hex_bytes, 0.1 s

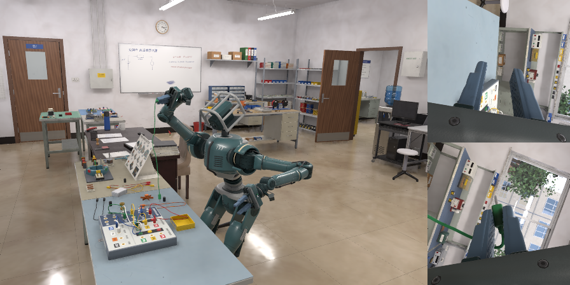R -275 177 1636, -62 11 -78, 36 -84 -41, 12. L 125 613 1313, -70 36 -62, -43 -90 -3, 30. Base. Camera 846, 1 23 97, 100 -2 0

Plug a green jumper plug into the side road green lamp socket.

8C185C8827F2852822FFF800800800800800800BAB800800800
